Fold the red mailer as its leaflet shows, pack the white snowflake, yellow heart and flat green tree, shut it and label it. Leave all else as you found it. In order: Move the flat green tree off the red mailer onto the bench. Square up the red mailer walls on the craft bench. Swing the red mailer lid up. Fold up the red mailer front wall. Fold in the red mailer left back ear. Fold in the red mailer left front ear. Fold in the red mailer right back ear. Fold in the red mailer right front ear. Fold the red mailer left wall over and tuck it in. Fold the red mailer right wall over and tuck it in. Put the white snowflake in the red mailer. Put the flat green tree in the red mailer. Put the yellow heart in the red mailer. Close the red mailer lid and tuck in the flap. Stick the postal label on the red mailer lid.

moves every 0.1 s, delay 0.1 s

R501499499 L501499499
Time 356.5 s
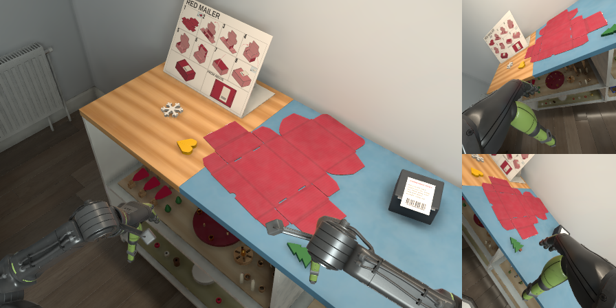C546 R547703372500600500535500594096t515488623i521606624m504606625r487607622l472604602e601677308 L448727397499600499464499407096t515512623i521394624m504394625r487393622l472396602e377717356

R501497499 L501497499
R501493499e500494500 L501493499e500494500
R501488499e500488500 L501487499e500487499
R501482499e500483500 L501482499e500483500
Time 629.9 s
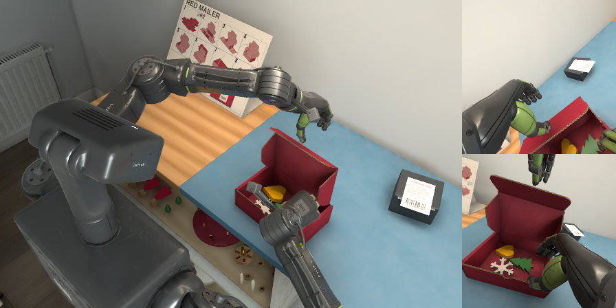C546 R540729418487590542578483560053t515513624i521581625m504581626r488582621l472583609e555717319 L552690451510599504420511441053t515487624i521419625m504419625r487419621l472417609e453653457

R513500477496490512500
R517505485500494514500
R521510495504499514500
R524513503507504513500
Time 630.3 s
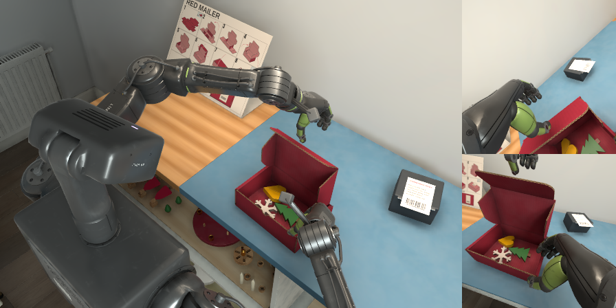C546 R546730410465586538572499569053t515513624i521581625m504581626r488582621l472583609e557709302 L552690451510599504420511441053t515487624i521419625m504419625r487419621l473417609e453653457

R522514508508506512500
R512509506505504507500
R503502502
hold
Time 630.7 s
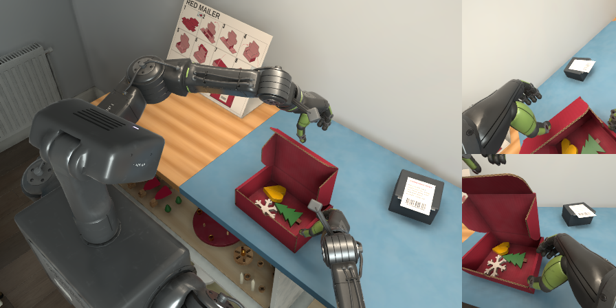C546 R554735413456576547576503565053t515513624i521581625m504581626r488582621l472583609e555710298 L552690451510599504420511441053t515487624i521419625m504419625r487419621l473417609e453653457

hold
hold
hold
R498499500
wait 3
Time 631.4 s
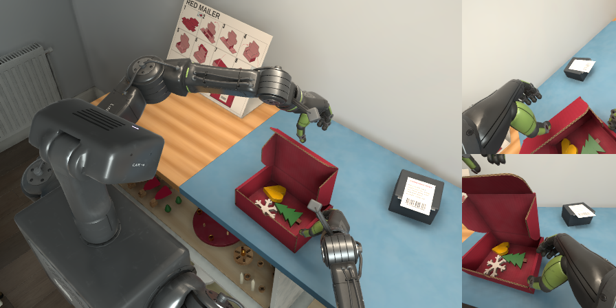C546 R554735413456577547576503565053t515513624i521581625m504581626r488582621l472583609e555710297 L552690451510599504420511441053t515487624i521419625m504419625r487419621l472417609e453653457

R497503502 L497502498500500501500
R497507504 L496505497500500503500
R498509503 L496507497500500503500
R499507502 L495507496500500503500
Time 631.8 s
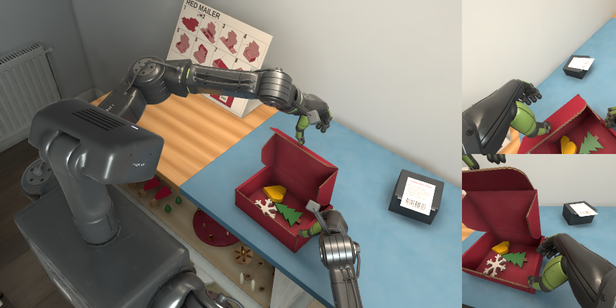C546 R553737414456577547576503565053t515513624i521581625m504581626r488582621l472583609e555711298 L552691450508600504419508441053t515487624i521419625m504419625r487419621l473417609e454653457

R498505500 L488510490499499503500
R497504500t498502500 L482514485499497502500
Rt497502500 L481517485
Rt496502500 L482519485t500501500
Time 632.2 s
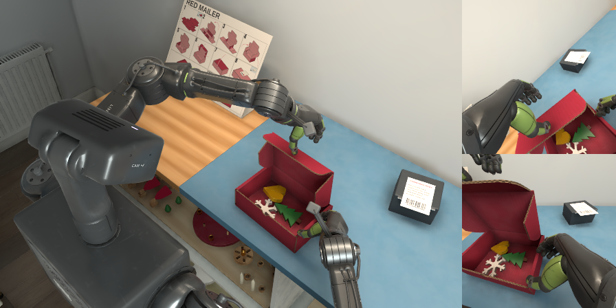C546 R553738414456576548576503565054t518512624i521581625m504581626r488582621l472583609e555712298 L546697445504600503421505439052t515486624i521419625m504419625r487419621l472417609e453654458

L484521486t499501500e495505505
Rt495502501 L485522488
L488522490t499502500
Rt494502501 L490523492
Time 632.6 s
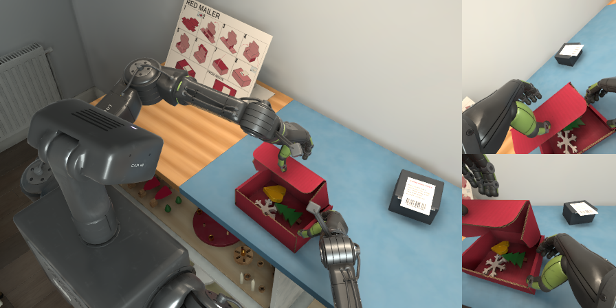C546 R553738414456576547576503565054t517512625i521581625m504581626r488582621l472583609e555712299 L540706439504600503421505439052t515486624i521419625m504419625r487419621l472417609e450656460

Rt494502500 L491523494
Rt493501499 L493522495500499500500
R498504501500501499500 L495521497
Rt492501499 L496520499e502508500
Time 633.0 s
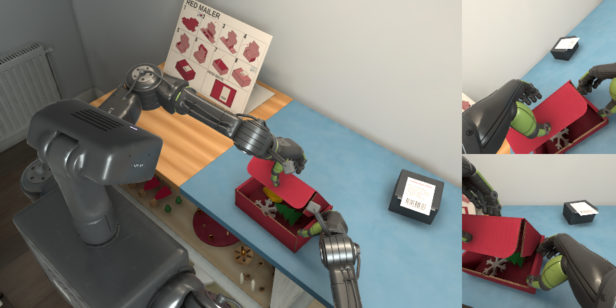C546 R553738414456576547576504565053t517513625i521581625m504581626r488582621l472583609e555712299 L537715436504600503421505439056t515490624i521419625m504419625r487419621l472417609e450661462

R498504500 L498513501t500497500
Lt499496500
Rt492502499 Lt499494500
hold
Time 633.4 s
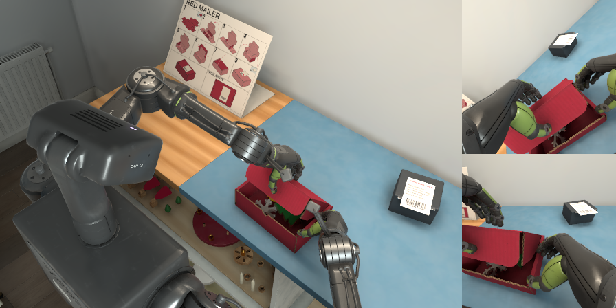C546 R553738414456576548576504564053t516513625i521581625m504581626r488582621l472583609e555712299 L536720435504600502421505439057t515491624i521419625m504419625r487419621l472417609e450664462

L500501502t499493500
Rt492502499 L499504501t499493500
L499508501t499493500
Rt491502499 L499510502t499493500
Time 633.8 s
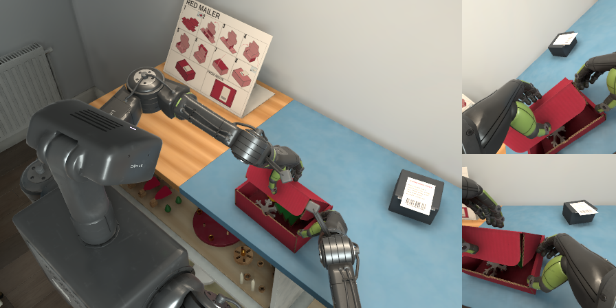C546 R553738414456576548577504564053t516513624i521581625m504581626r488582621l472583609e555712299 L535721435504600502421505439055t515489624i521419625m504419625r487419621l472417609e450664462

Rt491502500 L500511502
L500510502t499493500
L500508502
L500505503
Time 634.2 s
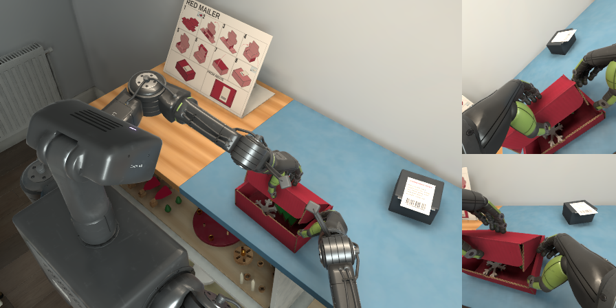C546 R553738414456576548577504564053t516513624i521581625m504581626r488582621l472583609e555712299 L535725435504600502421505439054t515488624i521419625m504419625r487419621l472417609e451667462

hold
L500501503
Rt491502499 Lt500494500
L500502503t500498500i499496500m500496500r500496500l500496500
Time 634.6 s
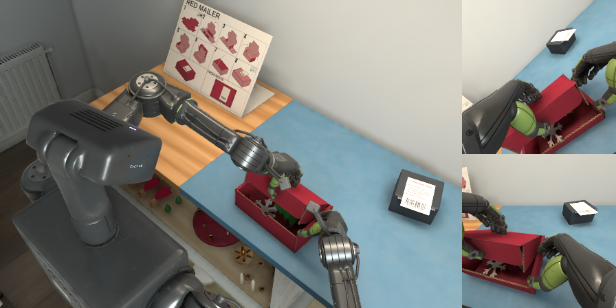C546 R553738414456576548577504564053t516513624i521581625m504581626r488582621l472583609e555712299 L535726435504600503421505439053t515487624i521419625m504419625r487419621l472417609e451667462

L500506502502500498500t500499500i499495500
L499511501504500496500t500500501i499495501
L497514499506500493500t500499500i500497501
L496514498507500490500t500498500
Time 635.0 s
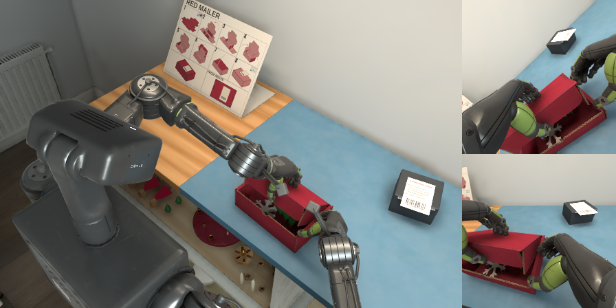C546 R553738414456576548577504564053t515513624i521581625m504581626r488582621l472583609e555712299 L535729434508599506421510439062t515491625i520414625m504415625r487415621l472413609e451669462

Rt490502499 L495514498508500489500t500499500i501499500r500503500l500503500e499510501
Re500499499 L495512498507500491500t501493500i500503500m500502501r500504500l500504500
L494507496501500499500
L493502495494500508500i500504500m500504500
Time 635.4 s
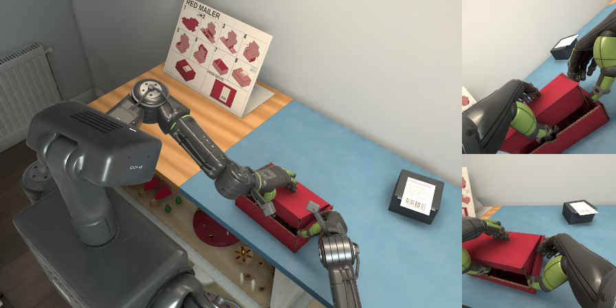C546 R553737414456576548577504564053t515513624i521581625m504581626r488582621l472583609e555712299 L533734433521596516424527441065t515492625i521412626m504412625r487418621l473416609e450673462

L491502492492500510500t500494500m500506499
Rt491503500m500501500 L490502491493500509500m500509499
L491504492493500510500t500493500m501508500
L494504495492500511500t500494499i500504500r500501500
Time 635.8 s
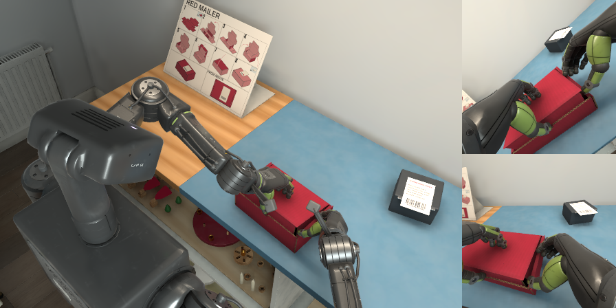C546 R553737414456576548577504564054t515512624i521581625m504581625r488582621l472583609e555711299 L530735430509599507422511439059t515488625i521414626m504413625r487419621l473417609e450672462

L498504498491500511500t500504499i500500499m500501500r500496500l500496500
L499505500491500510500i500499500m500501500
L499506500494501507500
L498507500t500503500
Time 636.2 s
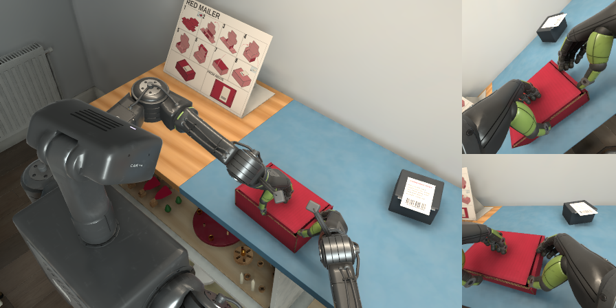C546 R553737414456576548577504564053t515513625i521581625m504581625r488582621l472583609e555711299 L529736429494600495421493439060t515489624i521415625m504414625r487416621l473413609e451672462

Rt491503499
L499501500
Lm500501500
Rt492503498
R500503500t496507499i500494500m500494500r500494500l500495500
R507490501501498496500t499512500i500488500m500488500r500488500l500489500
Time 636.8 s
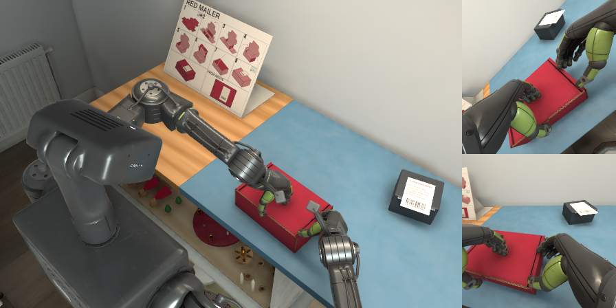C546 R553737414456576548577504564053t515513624i521581625m504581625r488581621l472583609e555711299 L529737428493600494421491439061t515491624i521415626m504415625r487415621l473413609e451672462

R516477502503496492500t500512499i500495500m500497499r500494500l500495500 Li501500499
R521477507505494488500t504523495i500489498m500495498r500495500l501495500
R524485513505493486500t505531490i500484496m500492497r500497500l501497500
R525490516506493485500t501498502i500497501m500496501 Li500499500
